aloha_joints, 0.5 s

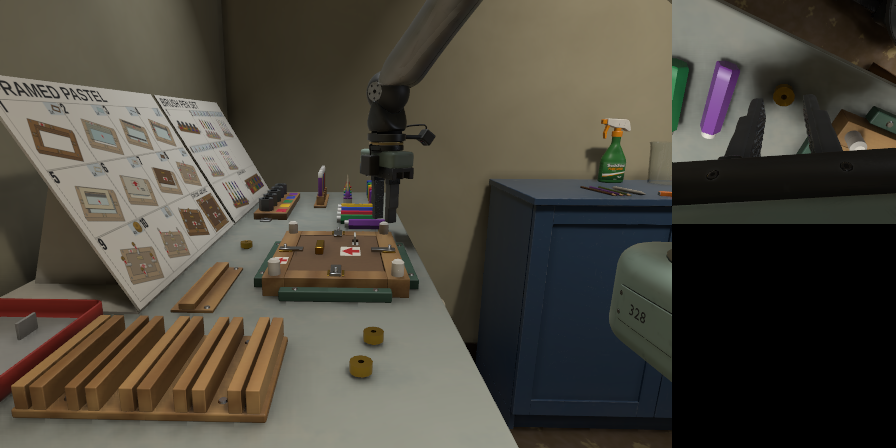R joints 74 46 20 94 -20 44 -74, 319 -486 43, 0 0 -100, -49 87 0, 33. Torso joints 513. Base. Camera 392 326 219, 2 -97 -23, -100 -2 0
[1.295, 0.801, 0.346, 1.640, -0.354, 0.763, -1.296, 0.30, 0.513, 0.000, 0.000, 0.000]

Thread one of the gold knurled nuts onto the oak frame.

[1.289, 0.818, 0.338, 1.642, -0.362, 0.743, -1.293, 0.30, 0.513, 0.000, 0.000, 0.000]
